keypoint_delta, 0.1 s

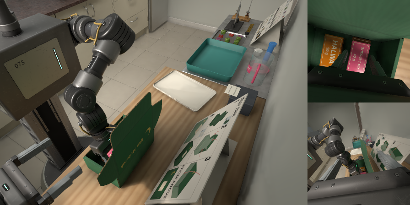R -217 410 235, 62 8 78, 79 -1 -62, 110. L -140 681 388, 31 93 -19, -52 0 -86, 64. Base. Camera 724, 0 71 71, 100 0 0

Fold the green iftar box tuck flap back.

R500500500531500475469501525 L498482502501499500501499500 B500500500
